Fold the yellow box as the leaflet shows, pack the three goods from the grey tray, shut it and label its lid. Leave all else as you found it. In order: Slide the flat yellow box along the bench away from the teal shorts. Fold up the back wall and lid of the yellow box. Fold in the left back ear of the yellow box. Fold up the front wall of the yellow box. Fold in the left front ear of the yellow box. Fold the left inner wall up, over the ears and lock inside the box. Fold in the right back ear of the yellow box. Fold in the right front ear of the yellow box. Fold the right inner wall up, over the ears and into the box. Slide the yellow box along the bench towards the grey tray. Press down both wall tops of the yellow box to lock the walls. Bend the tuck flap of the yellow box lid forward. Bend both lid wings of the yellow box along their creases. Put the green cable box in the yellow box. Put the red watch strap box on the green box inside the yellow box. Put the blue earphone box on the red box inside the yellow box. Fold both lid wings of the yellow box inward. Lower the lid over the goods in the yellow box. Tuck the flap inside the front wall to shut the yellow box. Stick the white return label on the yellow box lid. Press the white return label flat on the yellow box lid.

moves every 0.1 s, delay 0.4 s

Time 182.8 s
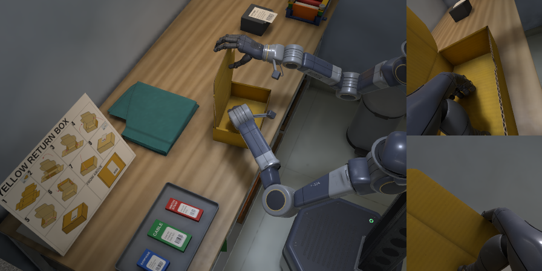C553 R522743522419556517445417511075t515501625i521592626m504592625r488592622l473593607e641778520 L541800489509600503503503400078t515500624i521407625m504407625r488407622l473407608e558761389

R506536499i500492502
R500536501i500485503 Lm500494500
R493530504i500480504l499503499
Ri500486502l500499501
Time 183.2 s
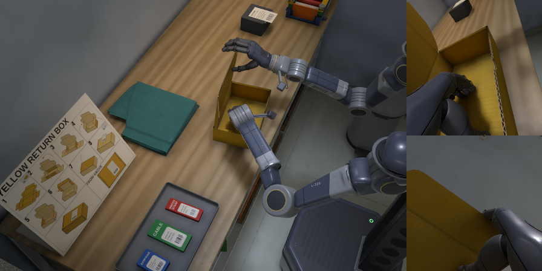C553 R527744520410539519461408508079t515502625i521599624m504592625r488592622l473593607e650787508 L541800489509600503503503400077t515499624i521407625m504406625r488407622l473407608e558761389

Rl499502500 Lt500492501
R497505502i500491501l501497501 Lm499494501
R499491502500500499500i500492501
R502472501500500500500i500493501 Lt500492502
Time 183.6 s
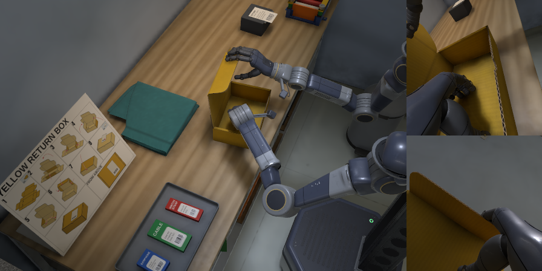C553 R530753520410539519462408508076t515502625i521592625m504592625r488592622l472595607e655790503 L541800489509600502504502400078t515499624i521407625m504406625r488407622l473407608e558761390

R509463502499500499500 Lm499494502
R519466503499500497500i500501500l499503499 Lm499494502
R528477505498500496500i500506499l499504499e513494519 L501509499t499492501
R534489506497500497500i500507499e523499510 L503496499t499496501i500501501m499498501
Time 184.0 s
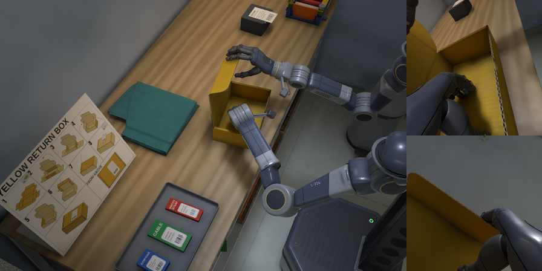C553 R530749520410539519462408507072t515502625i521585626m504592625r488592622l473591608e655790504 L541800489509600502504502400078t515499624i521407625m504406625r488407622l473407608e558761390

R531496508495499499500i500506499e524502501 L504481501501500499500t500494500i500504501m500503500
R524499509491498500500e519501498 L504465501t501491500i500508501m500508499
R515501511487498500500e512500500 L504457498501499500500t501479499i499513500m500510499
R506505513484498500500e505499502 L503456497501498499500t500508499i500496500m500499500
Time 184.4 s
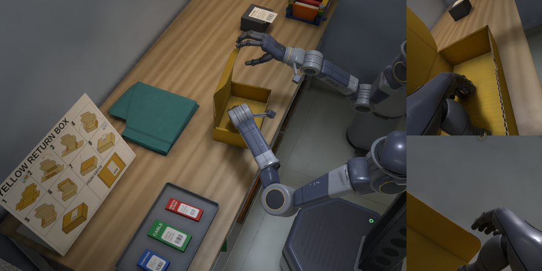C553 R540736521411542518459409509073t515502625i521587626m504592625r488592622l473592608e656787512 L540799489509600502503502400075t515496626i521407625m504405626r488407622l473407608e558761390

R501508515482498500500e502498504 L502463493501495497500i500492499
R499508515482498500500e502498504 L503473488501492495500
R500508515483498500500e502497505 L505483483502488494500
R501507514483498500500 L507491479503485493500
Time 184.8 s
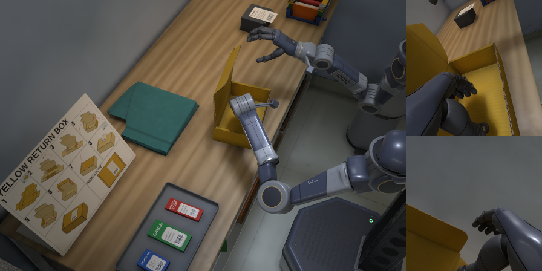C553 R549737525411545509458412523075t515502625i521591625m504592625r488592622l472593608e664788512 L542785489510599503505503400052t516482626i521417626m504412625r488407622l473407608e555756389

R501507514482498499500 L508495477503484492500
R500508514482498499500 L507496477503484491500
R500508514483498500500 L507496478503484491500
R500508515483499500500 L507496477503485491500e514513478
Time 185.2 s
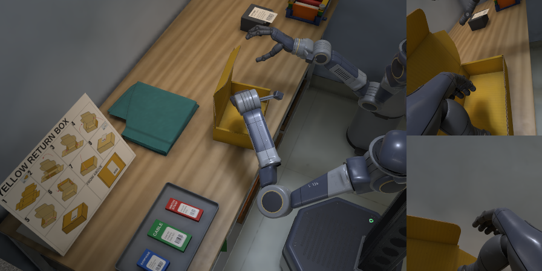C553 R548740532411545493457422544075t515502625i521592625m504592625r488592622l472593608e666787514 L543774483517598508520505402077t515499625i521407625m504407626r488407622l473407608e554754385

R500508515482499500500 L506496478504485492500e516513479
R500508514482498500500 L505496479505485493500e518515482
R501508514483498500500 L502496482506485493500e520517485
R501508515483498500500 L497497485508486494500e522518488
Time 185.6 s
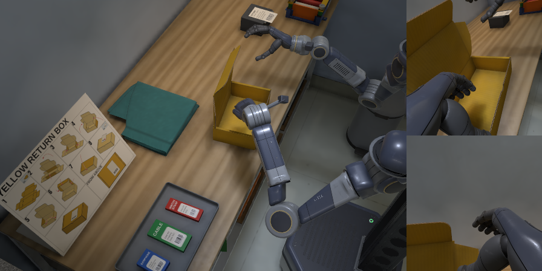C553 R548743538412542478455437563075t515502625i521592625m504592625r488592622l472593608e666786516 L547772474526595519544505411077t515500625i521407625m504407626r488407622l473407608e560760375

R500509514482498500500 L494497488510486496500
R500509514482498500500 L492497489511486497500
R500508514483498500500 L491497490512487497500
R500508514483498500500 L490497491512487497500
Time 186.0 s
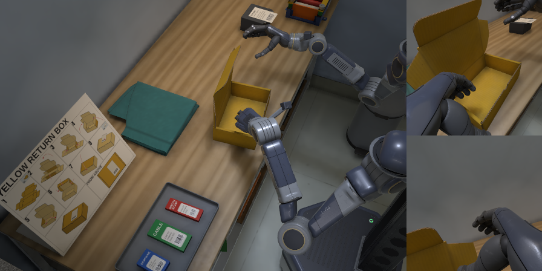C553 R548747544413534465452456576075t515502625i521592625m504592625r488592622l472593608e667785518 L548770466531589534565507424078t515500625i521407625m504407626r488407622l473407608e568767366

R498510513483498500500 L490497491512487497500
R496510513484498500500 L491497491512487497500
R490514511487499499500e495494509 L491497491512486497500
R483519508491499499500 L491497491512486497500
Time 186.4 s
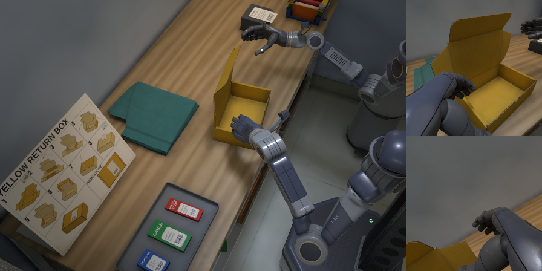C553 R548750549414525456450475583075t515502625i521592625m504592625r488592622l472593608e666783521 L544768463527581552578514439078t515500625i521407625m504407626r488407622l473407608e581777363

R485515505495499500500 L491497491512487497500
R494506502 L491497491512487497500
L492497491512486497500
L492497491512486497500
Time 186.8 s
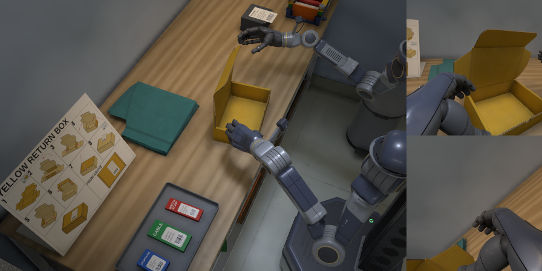C553 R544756555416513448447498585075t515502625i521592625m504592625r488592622l472593608e665782523 L539766459516566573591520463078t515500625i521407625m504407626r488407622l473407608e595785366

L492497492512487497500
L492498492512487497500
L492498492512487497500
L491497492512486497500
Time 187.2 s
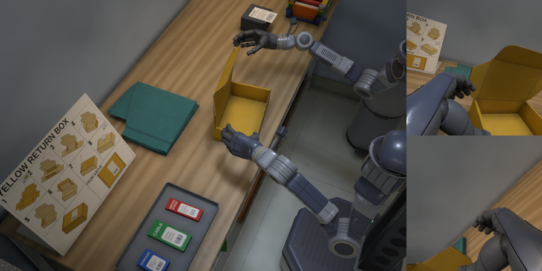C553 R541759556416511447447500585075t515502625i521592625m504592625r488592622l472593608e662781525 L534764456502551586597520486078t515500625i521407625m504407626r488407622l473407608e610791374

L491497492512486497500
L492497493512487497500
L491498494512487497500
L490498495511487497500e511498515
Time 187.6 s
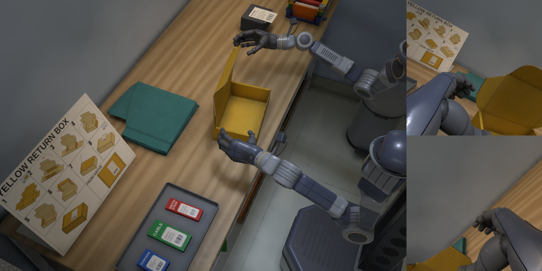C553 R541759556416511447447500585075t515502625i521592625m504592625r488592622l472593608e662781525 L530763453488536592598516507078t515500625i521407625m504407626r488407622l473407608e623793385

L490498498509490497500e501499507
L489497503506494498500e488502491
L489499505503496499500e479503477
L489503504502497499500e470502461
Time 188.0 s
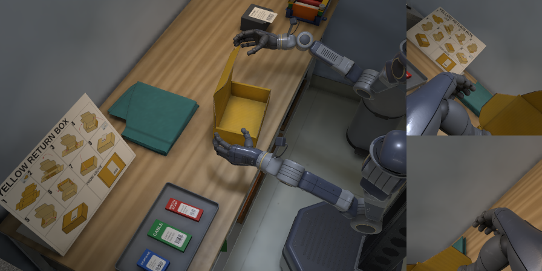C553 R541759556416511447447500585075t515502625i521592625m504592625r488592622l472593608e662781525 L524761450467519593595507532078t515500625i521407625m504407626r488407622l473407608e631793392

L492500503503498500500e470500463
L497497501
R501499499
hold
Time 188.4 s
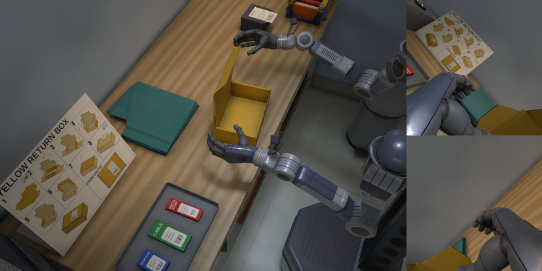C553 R541759557416511447447500585075t515502625i521592625m504592625r488592622l472593608e662781525 L518760452459513590591502541078t515500625i521407625m504407626r488407622l473407608e627793390

hold
hold
hold
R501498498 L501500498
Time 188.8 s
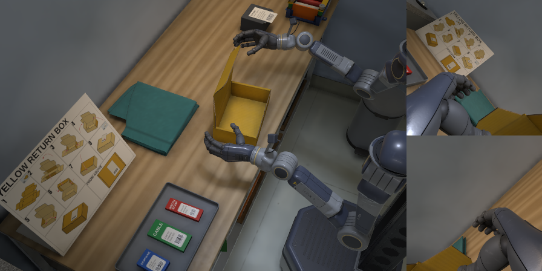C553 R541759556416511447447500585075t515502625i521592625m504592625r488592622l472593608e662781525 L517760453458511590591501542078t515500625i521407625m504407626r488407622l473407608e620793380

R502498498 L501500497
hold
hold
R494499492500501500500 L496501508
R487499485 L490501517500501500500
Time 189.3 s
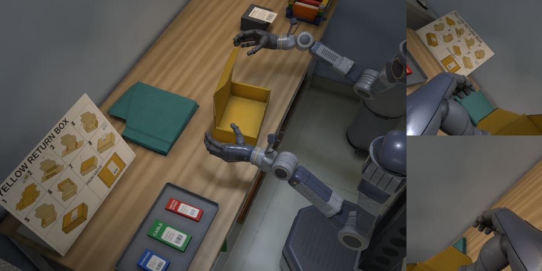C553 R541758556416511447447500585075t515502625i521592625m504592625r488592622l472593608e662781525 L517760452458511590591501542078t515500625i521407625m504407626r488407622l473407608e620793381

R483499481500501500500 L487500522
R483499481 L486500523
R485499481500501500500 L489499524500499500500
R487499482 L493498523500497500500
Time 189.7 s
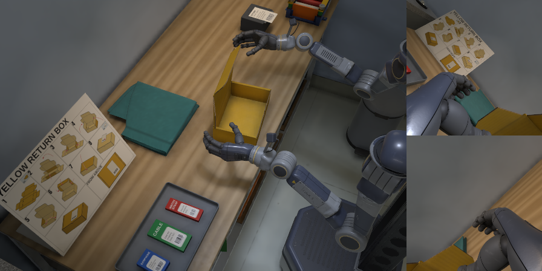C553 R540758554415511448448500585075t515502625i521592625m504592625r488592622l472593608e662781524 L515760455458511590591501542078t515500625i521407625m504407626r488407622l473407608e618793379

R488499484 L495498522500496500500
R488499484 L495499522500496500500
R487499484 L495500521500496500500
R487499484 L495499521500496500500e478492512
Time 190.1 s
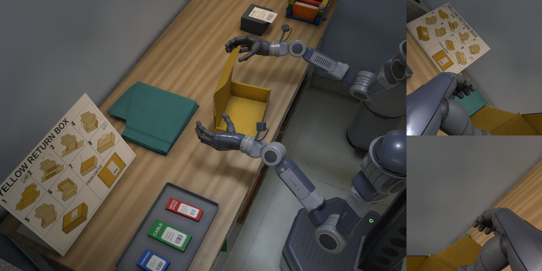C553 R532758546415511449449500586075t515502625i521592625m504592625r488592622l472593608e658781523 L509760466458511590591501542078t515500625i521407625m504407626r488407622l473407608e602790377

R490499486501503501500 L499499518500495500500e481492513
R498498490500509501500 L506499510500491500500
R506498493500514500500 L513498503500489500500
R510499494500515500500 L517498502500492500500
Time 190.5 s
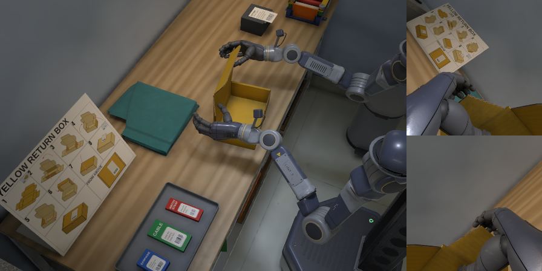C553 R526758539415511449449501586075t515502625i521592625m504592625r488592622l472593608e654782521 L507760476452511587588501548078t515500625i521407625m504407626r488407622l473407608e593788383

R511499491500512500500 L518498504500496500500
R513498485500506500500 L518499507l499498499
R513498480500502500500 L518499510
R511499475 L518499513
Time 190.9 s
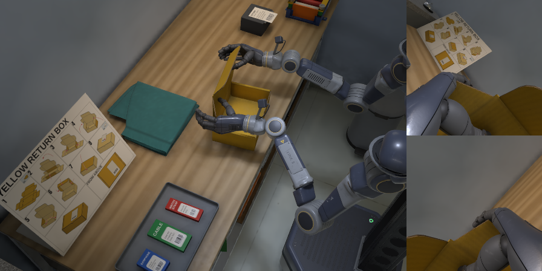C553 R525758536408511462462500593075t515501625i521592625m504592625r488592622l472594608e650786511 L509760479441511580581501559078t515500625i521407625m504407626r488407622l473406608e588786389

R507499473 L516499515
R501498471 L514499519
R496498470 L514500522i500506502r500504500l500499500
R494499474l501493503 Li500512503m500503500r500508501
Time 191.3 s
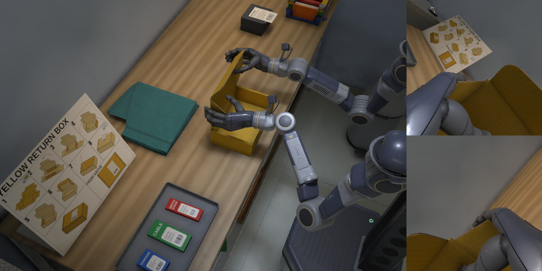C553 R531758530405511470470500595075t515501625i521592625m504592625r488592622l472594607e652790500 L516759482440511579579501561078t515500625i521407625m504407626r488407622l472407608e590787391

Rl501495502 Li500511503r500507500l500501501
Ri500495501r500497500 L504499507i500513502
Ri500493502m501493501 Li500514502r500506500l500503501
Ri500492502m501492501r500495500 Li500514502r500506501l500503501
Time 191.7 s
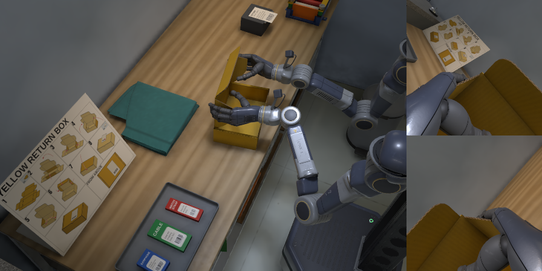C553 R532757522405512471471499596079t515502625i521596625m504596625r487594622l472595607e655792495 L520759487438511578578501562082t515500625i521399624m504406626r487403621l472403606e588786395

Ri500490502m501491501 Li500513502
Ri500489501m500489500r500494501l500501500 L505500507i500513501
Ri500488501m500489500 Lr500503500
R497499496i500488501m500488500r501494501 L501500501
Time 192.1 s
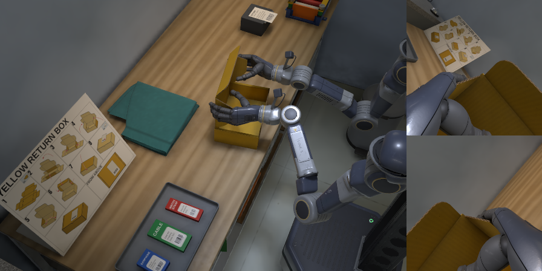C553 R532758522405511472472500596081t515502625i521598625m504598625r487596621l473592608e654792494 L520759487438511578578501562079t515500625i521404625m504407625r487406621l472405607e588786396

R497500509i500488500m501488500r501494500 L493500491r500502500l499499500e502502489
R500499519500497499500 L489499483r500501500e504503485
R504498522501498498500i500496500m500496500r500501500l499502499 L489499478499502499500r500498500l499497499
R511497519501498496500i500505500m500505500r499503500 L497498477497502498500i500493500r500497500l500498499
R519495513501497495500i500507500m499507500 L507496477496503497500i500491500r500497500
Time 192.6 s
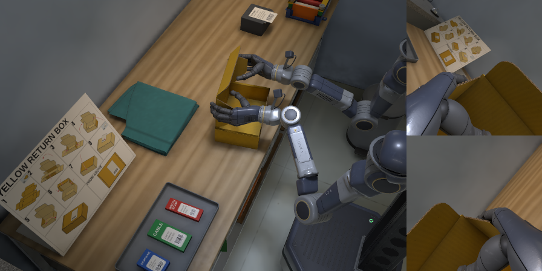C553 R532758523405511472472500596077t515502625i521593625m504594625r487593622l473592608e654792494 L520759486438511578578501562077t515500625i521409625m504407625r487409622l473407608e589786395

R525495512502496496500i500507500r500502500 L512496475496504498500r500498500
R526498516501496499500m500503500 L511497471498504499500i500496500
R523499522500495500500 L506500470500507499500
R521498527500493500500 L501500472500513499500
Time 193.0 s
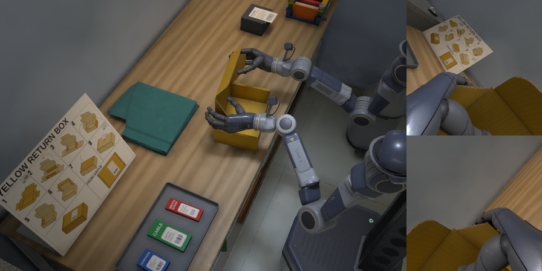C553 R534757531406515469469500595068t515502625i521585626m504585625r488590622l473591609e654791499 L516759478441514580580501559073t515500625i521416626m504407625r487409622l472406607e592788389

R516498530500493500500 L498498473500516500500e528503492
R510498529500494500500 L497496474500515501500e516501491
R503498529500495500500 L496497474499512500500e503499488
R495499530500496500500 L495499474495507496500e492497485
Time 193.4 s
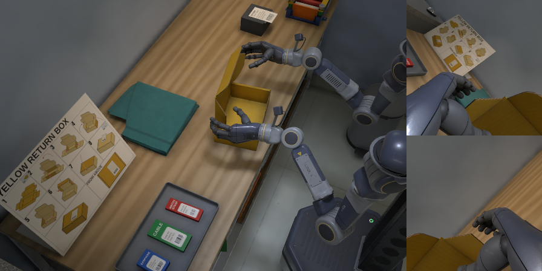C553 R544757538409518463463500593075t515502625i521592626m504591625r488592622l473590609e659791500 L521759466448518584585500553077t515500625i521407626m504407625r487407622l473408608e606792383

R491500525 L494502475492502493500e483496484
R494499513 L492504477489497491500e476494483
L491505477488493491500e470492483
R501499499 L490504477488492490500e468489484
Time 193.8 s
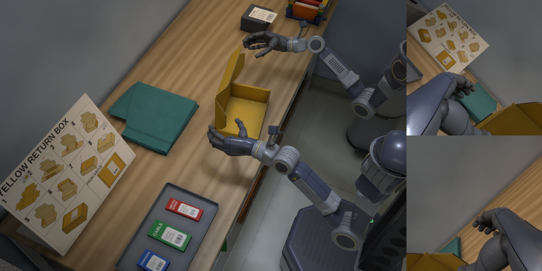C553 R549756552413518455454500589075t515502625i521592626m504591625r488592622l473590609e659788509 L520758456467519593594500533078t515500625i521407626m504407625r487407622l473408608e615793379

L490504476487492490500e466487485
L490504477487492490500e466485487
L489505478487492490500e466484489
L489504478487492490500e468482490
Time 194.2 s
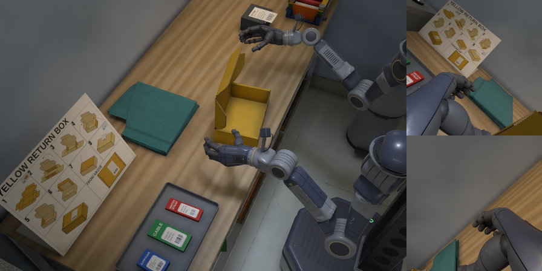C553 R546756559414518453452500588075t515502625i521592626m504591625r488592622l473590609e656785515 L516760445468537587593494536078t515500625i521407626m504407625r487407622l473408608e605790372

L490504478487492490500e470481492
L490505478487492490500e471481494
L490505478488492491500e473481496
L489504478488492491500
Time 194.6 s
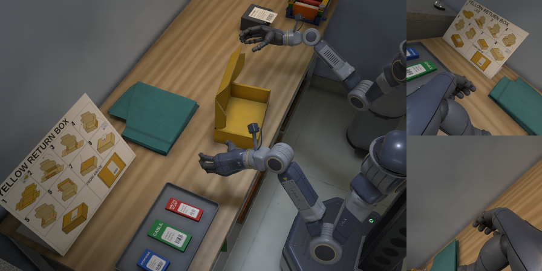C553 R546756558413518453453500588075t515502625i521592626m504591625r488592622l473590609e656785515 L511763434465558574586488549078t515500625i521407626m504407625r487407622l473408608e591784367

L489504479487492490500
L489505479487492490500
L489505478487492490500
L490505478487492490500
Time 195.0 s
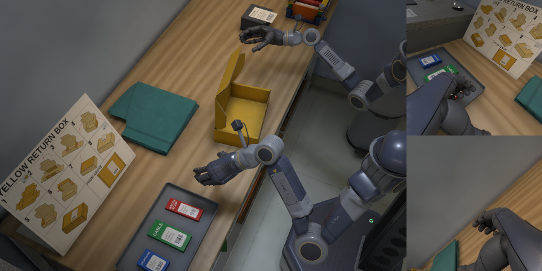C553 R546756558413518453453500588075t515502625i521592626m504591625r488592622l473590609e656786515 L506766424467575557577487562078t515500625i521407626m504407625r487407622l473408608e579776364

L489505479488492490500
L489506479488493491500e484480501
L489506478487493491500
L489506478487492490500
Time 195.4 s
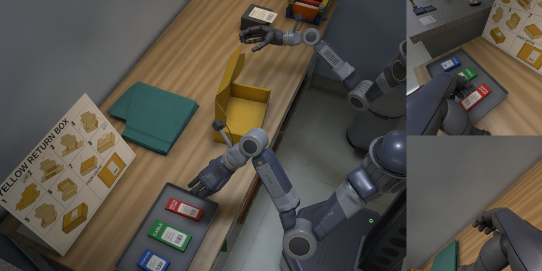C553 R546756558413518453453500588075t515502625i521592626m504591625r488592622l473590609e656786515 L501769414474589537567489574078t515500625i521407626m504407625r487407622l473408608e569768364

L488506479488492491500
L486509478489493492500
L483514477491495494500
L478520476495497497500
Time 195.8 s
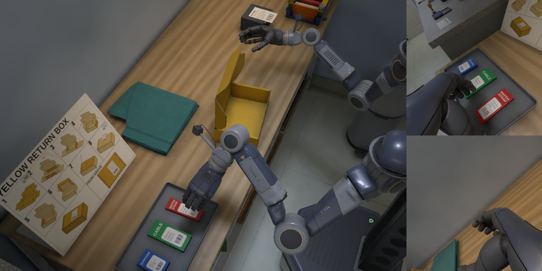C553 R546756558413518453453500588075t515502625i521592626m504591625r488592622l473590609e656785515 L496772403485598516556495582078t515500625i521407626m504407625r487407622l473408608e562759365

L473525475498499498500
L471528474e498496500
L475525478500500501500e498496500
L487513488
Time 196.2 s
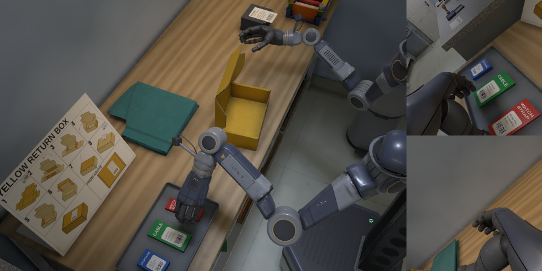C553 R546756558413518453453500588075t515502625i521592626m504591625r488592622l473590609e656786515 L490777393497600499547502588078t515500625i521407626m504407625r487407622l473408608e558754367

L498503497
hold
hold
hold
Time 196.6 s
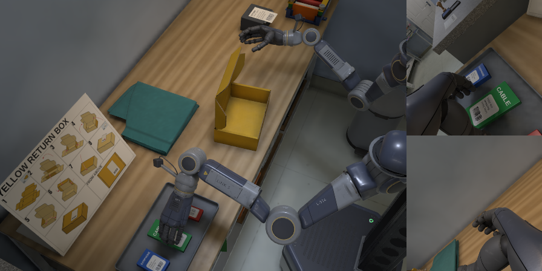C553 R546756558413518453453500588075t515502625i521592626m504591625r488592622l473590609e656785515 L478788382500600497546503589078t515500625i521407626m504407625r487407622l473408608e557752367

hold
L501498502
hold
hold
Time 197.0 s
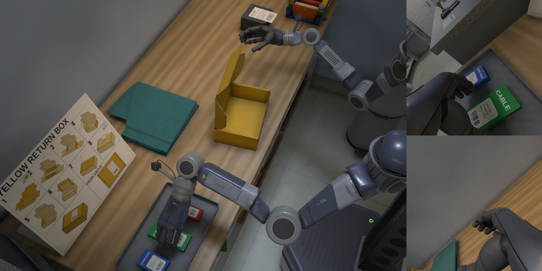C553 R546756558413518453453500588075t515502625i521592626m504591625r488592622l473590609e656785515 L477789381499600497546503589078t515500625i521407626m504407625r487407622l473408608e557753367

L501499500
R501500500
Lt500503500i500496500m500497500r500496500l500495498
L497504499t500505500i500495500m500495500r500494500l500494497
R501499500 L492511498500499500500r500495500
L490515498
L493516499
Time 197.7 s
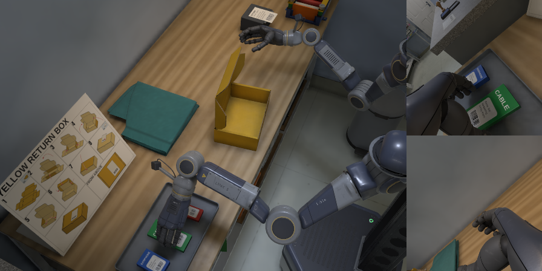C553 R546756558413518453453500588075t515502625i521592626m504591625r488592622l473590609e656785515 L477789382499600497546503589078t515500625i521407626m504407625r487407622l473408608e557752367

L497511499
L500504499
hold
hold
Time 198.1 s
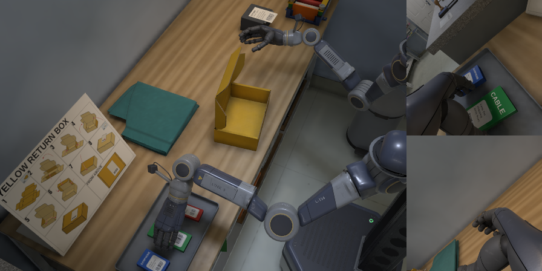C553 R546756558413518453453500588075t515502625i521592626m504591625r488592622l473590609e656785515 L474793381499600497545503589087t515505625i521402626m504402625r487401622l473405607e556752370

L501505500m500501500r500501500l499502501
L501509500t500496500i500503500m500505500r500505500l499506502
L501506500
L501501500m500505500r500505500l500505501
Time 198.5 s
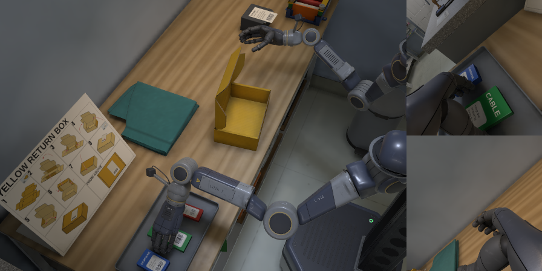C553 R546756558413518453453500588075t515502625i521592626m504591625r488592622l473590609e656785515 L472797381499600497545503589088t515505625i521402626m504402625r487401622l473405607e556753371

Lt500497500i500502500m500505500r500505500l499502500
Lt500496500m500505500r500505500l499500499
Li500502500m500505500r500505500l499498499
Lt500496500i500502499m500505500r500505500l499497498
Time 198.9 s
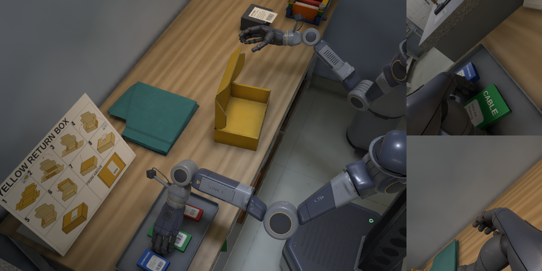C553 R546756558413518453453500588075t515502625i521592626m504591625r488592622l473590609e656785515 L472799381499600497545503589082t515502625i521405626m504406625r487405622l473412609e556754371

Lt500496500m500505500r500505500l499497498
L501499499t500496500i500503500m500505500r500505500l499494498
Lt500496500i500505500m500505500r500505500l499492498
Lt500496500i500505500m500505500r500505500
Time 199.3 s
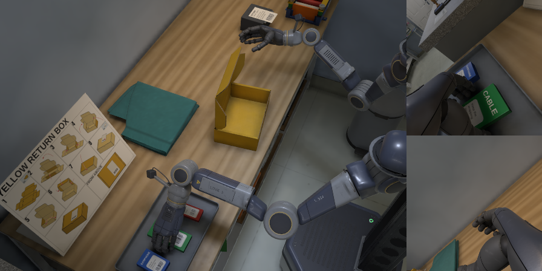C553 R546756559413518453453500588075t515502625i521592626m504591625r488592622l473590609e656785515 L473799381499600497545503589075t515499625i521406626m504411625r487411622l473417611e556754371

Lt500496500i500504500m500505500r500505500
Lt500496500i500505500m500505500r500505500
Lt500495500i500505500m500505500r500505500
Lt500500499i500505500m500501500r500505500
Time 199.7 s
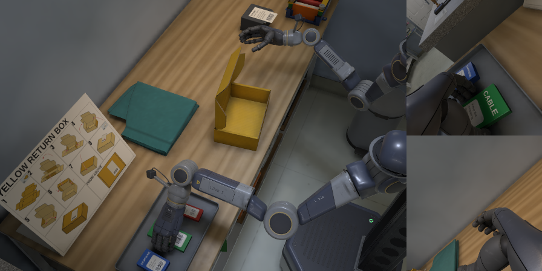C553 R546756558413518453453500588075t515502625i521592626m504591625r488592622l473590609e656785515 L473799381499600497545503589067t515496625i521410626m504417625r487417622l473415610e556754371

Li500505500r500505500
Li500505500r500500499
Lt500499501i500505500r500499500
Li500505500
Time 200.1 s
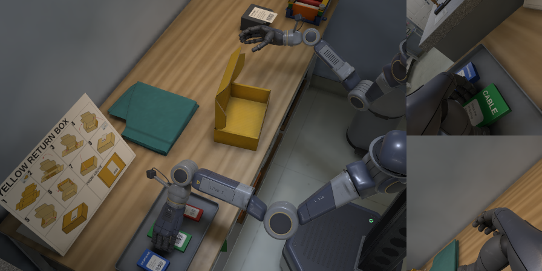C553 R546756558413518453453500588075t515502625i521592626m504591625r488592622l473590609e656785515 L473799381499600497545503589058t515493625i521416625m504422626r487423622l472410609e556754371

Li500505500
Lt500493500i500502500m500501500r500501500
Lt500487499i500503499m500503499
Lt500481499i500506499m500504499r500502500
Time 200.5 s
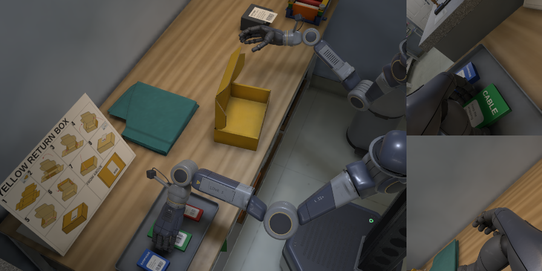C553 R546756558413518453453500588075t515502625i521592626m504591625r488592622l473590609e656785515 L472799381499600497545503589057t515494624i521422625m504423626r487424621l472410609e556754371

Lt500484499i500508499m500504499
Lt500484499i500509499m500505499r500503499
L501500499i500510499
L503494502
